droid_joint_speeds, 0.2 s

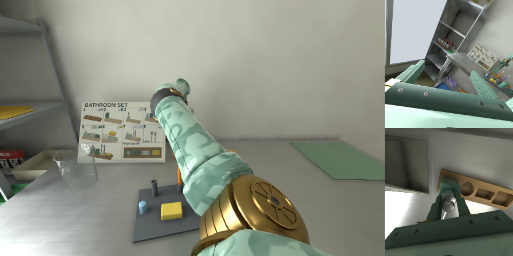R joints 125 40 99 44 25 105 -60, 351 -744 133, -1 0 -100, -82 -58 1, 31. L joints -18 38 61 130 -83 78 -48, 364 381 193, 74 -66 -12, -62 -74 26, 110. Torso joints 274. Base. Head -75 23. Camera 116 -88 446, 24 -89 -38, -96 -26 0

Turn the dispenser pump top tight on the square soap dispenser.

[0.00, 0.01, 0.00, -0.02, 0.00, 0.01, 0.01, 0.81, 0.00, 0.00, 0.00, 0.00, 0.00, 0.00, 0.00, 0.00, 0.000, 0.000, 0.000, 0.00, 0.00, 0.00]
